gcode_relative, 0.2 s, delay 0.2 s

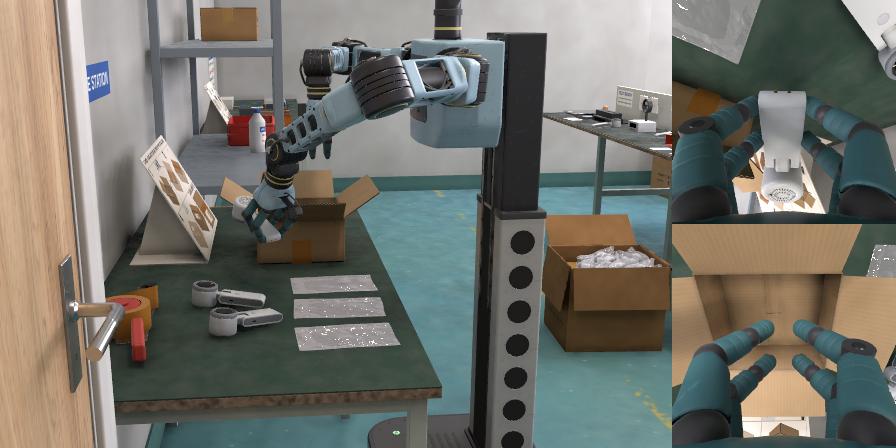R 334 -170 1011, 0 0 -100, 0 100 0, 15, tips 19 -16 131, 19 16 131, -19 16 131, -19 -16 131. L 471 122 889, 21 -42 -89, 85 52 -5, 30, tips 19 22 130, 19 -25 131, -19 -25 131, -19 22 130. Base. Camera 461 1806 1328, -8 -97 -25, -100 9 -1

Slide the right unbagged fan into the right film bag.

T1 G91 G1 X0.0 Y0.0 Z0.0 A0.0 B0.0 C0.0 S15.6
T2 G91 G1 X-6.5 Y0.9 Z20.6 A-6.7 B-3.5 C-4.5 S15.4
